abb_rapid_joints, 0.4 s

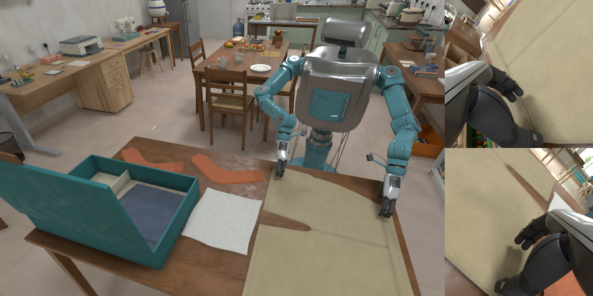R joints 83 21 -73 69 46 -64 42, 688 -110 835, 0 0 -100, 99 16 0, 62, tips 15 9 125, 21 85 125, 4 85 125. L joints 73 23 -40 54 31 -67 25, 733 295 836, 0 0 -100, -99 -15 0, 61, tips 15 -9 125, 21 -85 126, 4 -85 125. Torso joints 218. Base. Camera 1548 43 1592, -70 -38 -60, -45 89 -2
T_ROB_R: MoveAbsJ [82.9,20.6,-73.2,69.2,46.3,-63.6,41.5], vmax, fine, tool0;
T_ROB_R: g_MoveTo 61.6;
T_ROB_R: Set_thumb [15.4,8.7,124.6];
T_ROB_R: Set_index [21.0,85.0,125.3];
T_ROB_R: Set_middle [4.3,85.5,125.3];
T_ROB_L: MoveAbsJ [73.2,23.1,-39.7,54.1,30.7,-67.2,24.9], vmax, fine, tool0;
T_ROB_L: g_MoveTo 61.4;
T_ROB_L: Set_thumb [15.1,-8.6,124.6];
T_ROB_L: Set_index [20.9,-85.1,125.7];
T_ROB_L: Set_middle [4.4,-84.9,125.3];
Set_torso [218.2];
Set_base [0.0,0.0,0.0];

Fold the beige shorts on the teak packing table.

T_ROB_R: MoveAbsJ [82.1,20.2,-73.2,68.2,45.8,-62.3,41.4], vmax, fine, tool0;
T_ROB_R: g_MoveTo 61.4;
T_ROB_R: Set_index [21.0,85.6,125.3];
T_ROB_R: Set_middle [4.3,85.3,125.3];
T_ROB_L: MoveAbsJ [72.3,22.9,-39.6,53.5,30.6,-65.7,24.9], vmax, fine, tool0;
T_ROB_L: g_MoveTo 61.8;
T_ROB_L: Set_thumb [15.3,-8.4,124.6];
T_ROB_L: Set_index [20.9,-85.6,125.9];
T_ROB_L: Set_middle [4.3,-85.0,125.6];
